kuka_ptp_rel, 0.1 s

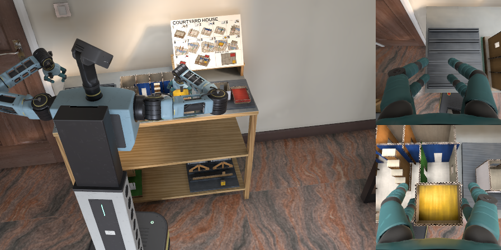R joints 64 76 -69 118 -116 61 -54, 525 -296 138, 54 10 -84, 18 -98 0, 112, tips 19 -64 131, 19 64 131, -19 53 134, -19 -54 134. L joints 109 88 -90 132 -103 84 -36, 450 338 261, 52 9 -85, 18 -98 0, 35, tips 19 26 131, 19 -26 131, -19 -26 131, -19 26 131. Torso joints 672. Base. Camera -1133 -498 1307, 76 8 -65, 7 -100 -4

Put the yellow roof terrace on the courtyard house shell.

R: PTP_REL {A1 -0.01, A2 -0.01, A3 -0.01, A4 -0.05, A5 0.01, A6 -0.03, A7 -0.03}
R: GRIP(111.5)
L: PTP_REL {A1 -0.01, A2 -0.05, A3 -0.01, A4 -0.02, A5 -0.02, A6 0.00, A7 0.03}
L: GRIP(35.8)
